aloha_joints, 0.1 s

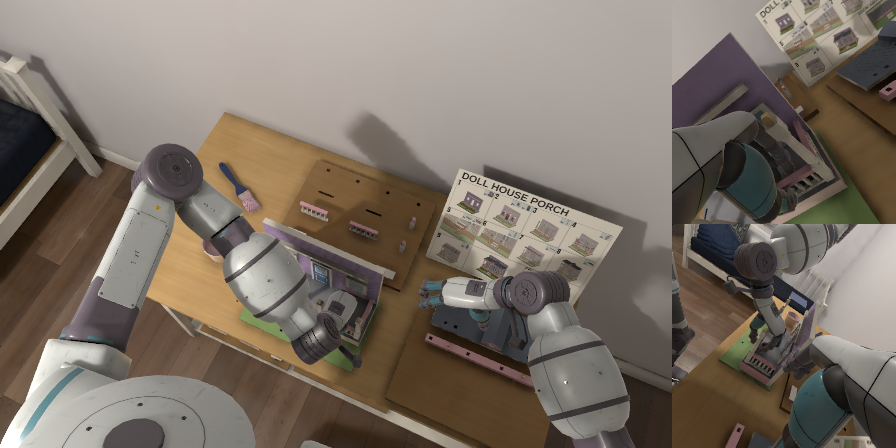R joints 51 75 -44 113 109 -70 -56, 514 -341 264, 0 0 -100, 11 99 0, 119, tips 22 -14 152, 34 130 154, 9 130 154. L joints 100 12 -124 125 37 -85 121, 450 -85 107, -1 8 -100, -100 7 1, 19, tips 22 -38 153, 34 -78 155, 9 -78 155. Torso joints 554. Base. Camera 79 -208 1441, 42 15 -89, 32 -95 0
[1.742, 0.216, -2.159, 2.182, 0.652, -1.476, 2.117, 0.16, 0.022, -0.038, 0.153, 0.034, -0.078, 0.155, 0.009, -0.078, 0.155, 0.895, 1.315, -0.767, 1.974, 1.901, -1.216, -0.969, 1.00, 0.022, -0.014, 0.152, 0.034, 0.130, 0.154, 0.009, 0.130, 0.154, 0.554, 0.000, 0.000, 0.000]

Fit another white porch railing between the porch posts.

[1.742, 0.216, -2.159, 2.182, 0.652, -1.476, 2.116, 0.17, 0.022, -0.037, 0.153, 0.034, -0.079, 0.155, 0.009, -0.078, 0.155, 0.895, 1.315, -0.767, 1.974, 1.901, -1.216, -0.969, 1.00, 0.022, -0.013, 0.152, 0.033, 0.130, 0.154, 0.009, 0.130, 0.154, 0.554, 0.000, 0.000, 0.000]
